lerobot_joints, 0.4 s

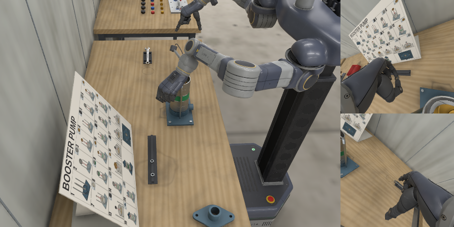R joints 88 82 -61 121 82 -85 25, 397 -320 253, 0 0 -100, 100 9 0, 72, tips 15 -12 123, 15 105 124, 6 43 74, -10 40 66, -21 39 60. L joints 25 106 -103 98 69 -86 108, 523 115 173, 0 -1 -100, -84 -54 0, 2, tips 18 -34 105, 19 -58 108, 7 -45 63, -10 -42 56, -22 -41 51. Torso joints 550. Base. Camera 588 984 959, -6 -71 -70, -100 7 2
{"right_j1.pos": 88.3, "right_j2.pos": 82.5, "right_j3.pos": -61.5, "right_j4.pos": 121.4, "right_j5.pos": 81.9, "right_j6.pos": -84.7, "right_j7.pos": 24.9, "right_grip.pos": 75, "right_thumb_x.pos": 15.0, "right_thumb_y.pos": -12.5, "right_thumb_z.pos": 122.9, "right_index_x.pos": 15.2, "right_index_y.pos": 105.4, "right_index_z.pos": 123.8, "right_middle_x.pos": 5.7, "right_middle_y.pos": 43.4, "right_middle_z.pos": 74.4, "right_ring_x.pos": -9.7, "right_ring_y.pos": 40.3, "right_ring_z.pos": 66.2, "right_little_x.pos": -21.4, "right_little_y.pos": 39.1, "right_little_z.pos": 60.0, "left_j1.pos": 24.5, "left_j2.pos": 106.3, "left_j3.pos": -102.5, "left_j4.pos": 97.6, "left_j5.pos": 68.6, "left_j6.pos": -85.6, "left_j7.pos": 108.3, "left_grip.pos": 2, "left_thumb_x.pos": 17.7, "left_thumb_y.pos": -34.5, "left_thumb_z.pos": 105.4, "left_index_x.pos": 18.5, "left_index_y.pos": -57.5, "left_index_z.pos": 107.7, "left_middle_x.pos": 6.8, "left_middle_y.pos": -44.8, "left_middle_z.pos": 62.9, "left_ring_x.pos": -10.0, "left_ring_y.pos": -42.2, "left_ring_z.pos": 56.3, "left_little_x.pos": -21.7, "left_little_y.pos": -41.2, "left_little_z.pos": 50.8, "t1.pos": 550.4, "forward.pos": 0.0, "left.pos": 0.0, "turn_left.pos": 0.0}

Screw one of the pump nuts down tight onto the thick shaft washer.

{"right_j1.pos": 88.4, "right_j2.pos": 82.3, "right_j3.pos": -61.6, "right_j4.pos": 121.5, "right_j5.pos": 81.8, "right_j6.pos": -84.6, "right_j7.pos": 24.9, "right_grip.pos": 75, "right_thumb_x.pos": 14.9, "right_thumb_y.pos": -12.5, "right_thumb_z.pos": 122.9, "right_index_x.pos": 15.3, "right_index_y.pos": 105.6, "right_index_z.pos": 123.8, "right_middle_x.pos": 5.7, "right_middle_y.pos": 43.3, "right_middle_z.pos": 74.4, "right_ring_x.pos": -9.8, "right_ring_y.pos": 40.6, "right_ring_z.pos": 66.3, "right_little_x.pos": -21.1, "right_little_y.pos": 38.3, "right_little_z.pos": 59.6, "left_j1.pos": 6.0, "left_j2.pos": 109.4, "left_j3.pos": -98.6, "left_j4.pos": 88.6, "left_j5.pos": 80.9, "left_j6.pos": -105.6, "left_j7.pos": 127.8, "left_grip.pos": 0, "left_thumb_x.pos": 18.1, "left_thumb_y.pos": -38.0, "left_thumb_z.pos": 103.4, "left_index_x.pos": 19.6, "left_index_y.pos": -51.6, "left_index_z.pos": 104.8, "left_middle_x.pos": 6.8, "left_middle_y.pos": -44.3, "left_middle_z.pos": 63.5, "left_ring_x.pos": -10.4, "left_ring_y.pos": -41.6, "left_ring_z.pos": 56.9, "left_little_x.pos": -21.2, "left_little_y.pos": -40.9, "left_little_z.pos": 51.6, "t1.pos": 550.8, "forward.pos": 0.1, "left.pos": 0.0, "turn_left.pos": 0.0}
